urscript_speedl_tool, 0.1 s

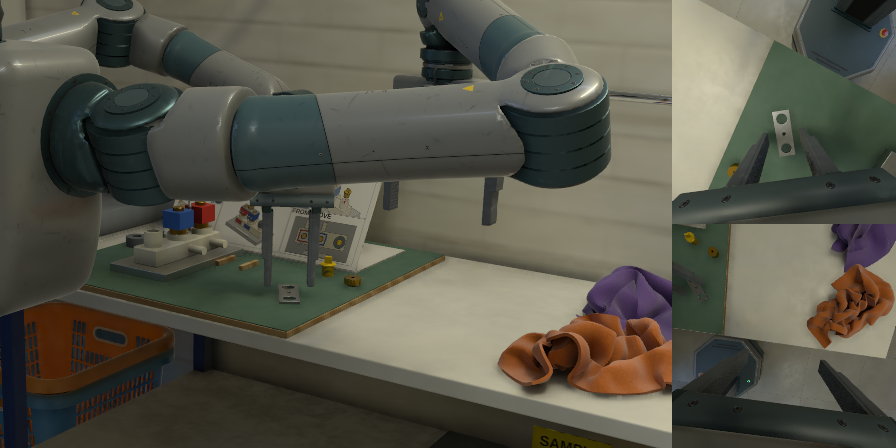R 143 275 1298, 0 100 0, 86 0 -51, 128. L -57 453 1565, 0 100 0, -100 0 -8, 56. Base. Camera 495, 1 23 97, 100 -4 0

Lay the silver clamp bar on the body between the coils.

speedl(in_tool([0.000, 0.000, 0.000, 0.00, 0.00, 0.00]), a=5) # right
rq_move(0) # right
speedl(in_tool([0.001, -0.001, 0.022, 0.00, 0.00, 0.00]), a=5) # left
rq_move(144) # left
set_base([0.000, 0.000, 0.00])
